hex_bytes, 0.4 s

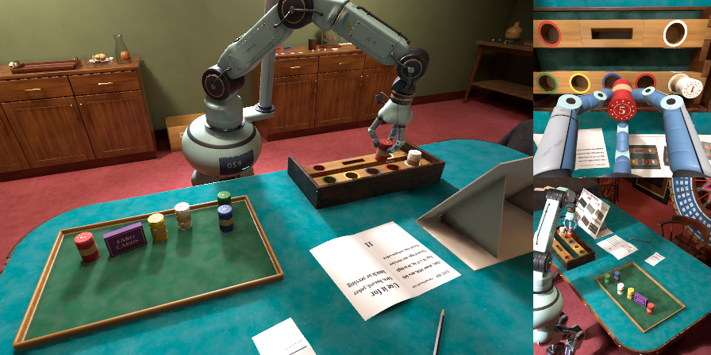R 369 407 876, -6 99 15, 98 9 -19, 32, tips 0 -23 146, 20 12 146, -22 14 146. Base. Camera 558, -1 51 86, 100 2 0

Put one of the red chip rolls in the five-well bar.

90FA3A8F181F8337FDE0D800800800800800800800800800800800800
